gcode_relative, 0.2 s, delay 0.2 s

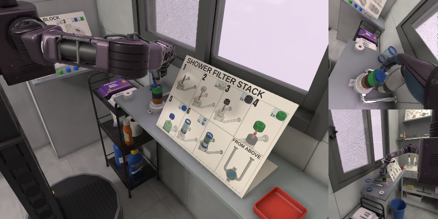R 455 -208 132, 0 -1 -100, 46 89 -1, 41, tips 13 13 105, 20 66 105, 5 66 106, -8 34 52, -18 33 47. Base. Camera -27 -880 587, 50 64 -58, 79 -61 -1

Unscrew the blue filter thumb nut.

G91 G1 X0.0 Y-0.1 Z-0.4 A0.0 B-0.1 C-17.0 S41.1
M100 (ring) 0.0 -0.5 1.3
M100 (little) 0.0 -0.1 1.4
